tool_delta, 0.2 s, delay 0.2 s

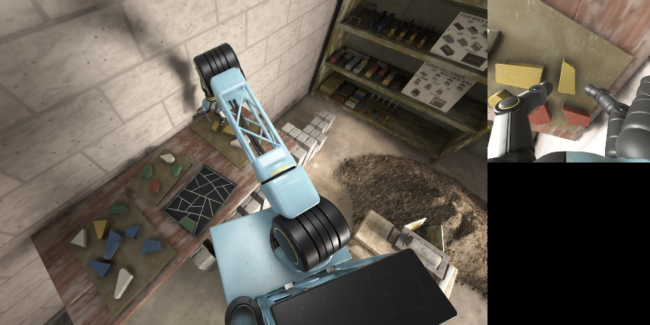R -181 937 879, -3 100 1, -94 -3 35, 59, tips 0 -42 175, 30 125 157, 0 40 178, -30 125 157. Base. Camera 1023, 0 85 52, 100 0 0

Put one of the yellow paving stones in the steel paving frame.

R501499528499500500488t500506500i500499500m500493500r500500501 B500500500
